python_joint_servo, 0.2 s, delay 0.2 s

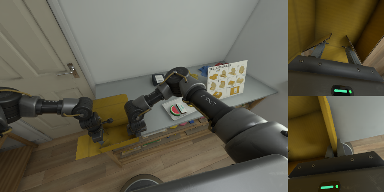R joints 82 0 -118 103 -66 -25 6, 431 -26 851, 21 2 -98, 10 -99 0, 9. L joints 85 26 -117 110 -63 -14 88, 435 192 861, 0 0 -100, -99 -12 0, 66. Torso joints 816. Base. Head -11 46. Camera 129 -15 1513, 68 -13 -72, -19 -98 0
right.servo_j([1.434, -0.009, -2.058, 1.792, -1.150, -0.445, 0.113])
right.gripper.move(0.009)
left.servo_j([1.476, 0.450, -2.048, 1.913, -1.101, -0.244, 1.543])
left.gripper.move(0.066)
torso.move(0.816)
base.move(0.000, 0.000, 0.000)
head.move(-0.195, 0.807)

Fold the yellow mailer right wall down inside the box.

right.servo_j([1.433, -0.010, -2.058, 1.790, -1.150, -0.445, 0.113])
right.gripper.move(0.004)
left.servo_j([1.468, 0.396, -2.032, 1.886, -1.114, -0.239, 1.575])
left.gripper.move(0.110)
